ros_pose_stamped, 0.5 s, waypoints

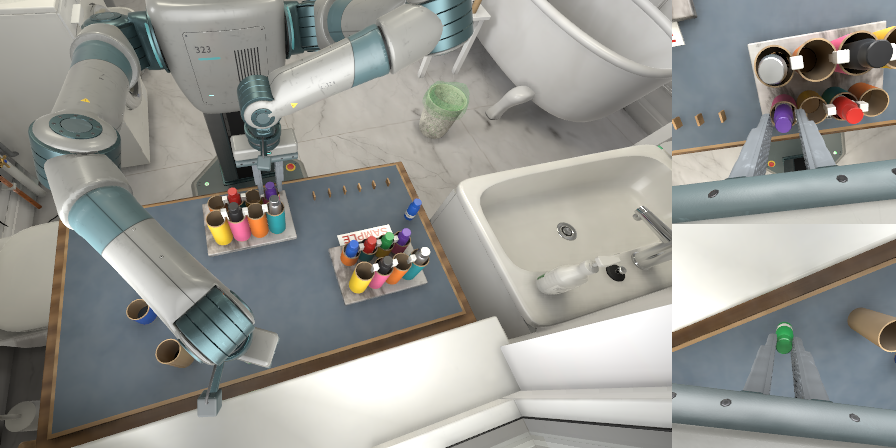R 796 -115 110, 0 0 -100, -54 -84 0, 21. L 439 17 111, 0 0 -100, -5 -100 0, 34. Base. Camera 901 -46 778, -42 24 -88, 32 94 11
right_pose: {position: {x: 0.7960, y: -0.1151, z: 0.1099}, orientation: {x: 0.959, y: -0.282, z: -0.002, w: 0.001}}
right_gripper: {position: 0.0206}
left_pose: {position: {x: 0.4393, y: 0.0165, z: 0.1106}, orientation: {x: 1.000, y: -0.026, z: -0.002, w: 0.001}}
left_gripper: {position: 0.0336}
base: {forward: 0.0000, left: 0.0000, turn_left: 0.000}

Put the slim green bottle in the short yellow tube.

right_pose: {position: {x: 0.7662, y: -0.1073, z: 0.2033}, orientation: {x: 0.968, y: -0.253, z: -0.002, w: 0.000}}
right_gripper: {position: 0.0117}
left_pose: {position: {x: 0.4394, y: 0.0180, z: 0.1266}, orientation: {x: 1.000, y: -0.026, z: -0.001, w: 0.002}}
